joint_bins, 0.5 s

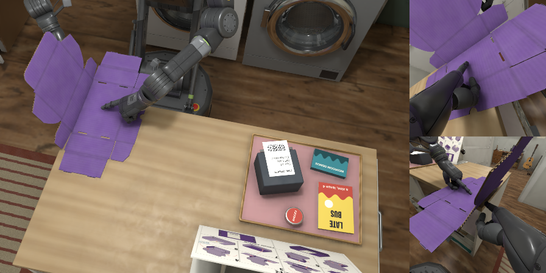R joints 1 52 -29 113 59 -38 24, 361 -177 840, -10 50 -86, 97 24 3, 0, tips 31 83 88, 27 143 98, 6 41 64, -9 38 58, -21 37 54. L joints 41 12 -40 63 59 -71 -55, 510 58 804, -1 8 -100, -20 98 8, 2, tips 31 -79 84, 29 -150 87, 6 -41 63, -10 -38 58, -22 -37 55. Torso joints 367. Base. Camera 1189 370 1988, -48 -5 -87, -19 98 5

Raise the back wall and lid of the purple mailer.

85 153 138 174 86 116 164 0 128 128 128 129 130 126 128 128 128 128 128 128 128 128 128 128 128 128 128 128 128 128 0 128 128 128 128 128 128 128 128 128 128 128 128 128 128 128 128 128 128 128
